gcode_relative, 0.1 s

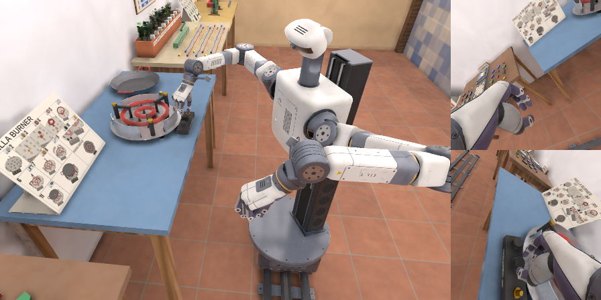R 463 -377 79, 0 0 -100, 80 60 0, 14, tips 15 26 124, 16 66 126, 6 43 74, -10 40 66, -21 39 59. L 420 410 223, 0 -1 -100, -94 33 -1, 16, tips 15 -31 124, 24 -62 125, 6 -62 125, -10 -40 66, -21 -39 59. Base. Camera 632 846 819, -23 -74 -63, -95 30 -1

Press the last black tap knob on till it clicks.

T1 G91 G1 X0.0 Y0.0 Z0.0 A0.0 B0.0 C0.0 S7.5
T1 M100 (thumb) 0.0 1.0 0.0
T1 M100 (index) 0.0 -1.4 0.1
T2 G91 G1 X0.0 Y0.0 Z0.0 A0.0 B0.0 C0.0 S15.8
